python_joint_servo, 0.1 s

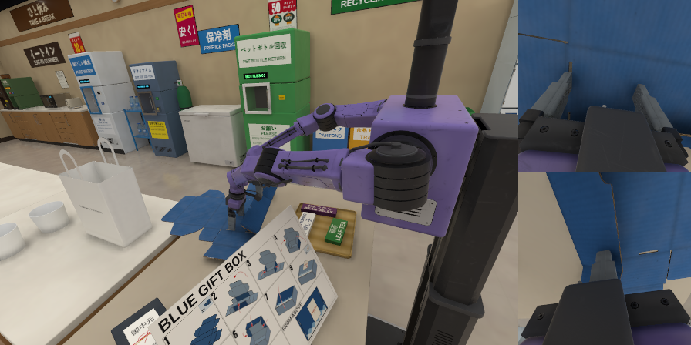R joints 87 13 57 52 -50 -73 -51, 619 -142 47, 1 0 -100, 96 27 1, 0. L joints 84 -9 41 35 -42 -63 72, 632 38 17, 15 4 -99, 26 -97 0, 94. Torso joints 813. Base. Camera 59 687 637, 50 -75 -43, -85 -52 -9
right.servo_j([1.522, 0.231, 0.998, 0.901, -0.864, -1.283, -0.888])
right.gripper.move(0.000)
left.servo_j([1.462, -0.151, 0.720, 0.613, -0.739, -1.102, 1.258])
left.gripper.move(0.094)
torso.move(0.813)
base.move(0.000, 0.000, 0.000)

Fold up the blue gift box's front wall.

right.servo_j([1.497, 0.210, 1.004, 0.849, -0.855, -1.290, -0.909])
left.servo_j([1.414, -0.168, 0.727, 0.544, -0.732, -1.110, 1.220])
torso.move(0.812)
base.move(0.000, 0.000, -0.001)
